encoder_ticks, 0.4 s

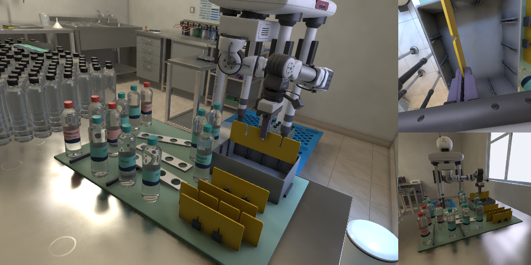R joints -117 87 78 122 -95 -102 74, 460 338 162, 0 0 -100, 98 19 0, 2. Torso joints 617. Base. Camera 1187 700 513, -67 -60 -43, -70 71 11
715,3041,2930,3438,972,888,2888,2,617,0,0,2048

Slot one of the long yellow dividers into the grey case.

716,2952,2954,3448,1061,861,2895,0,616,0,0,2048
